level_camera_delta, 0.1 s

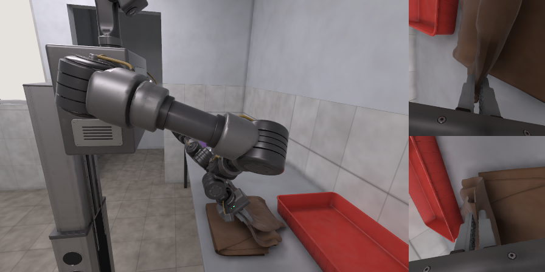R 181 510 596, 65 75 10, -74 66 -11, 7. L 149 510 815, 65 75 11, -74 66 -11, 8. Base. Camera 638, 1 30 95, 100 -4 0

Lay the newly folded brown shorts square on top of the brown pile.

R485516498500500497499 L485515497500500497498 B500500500
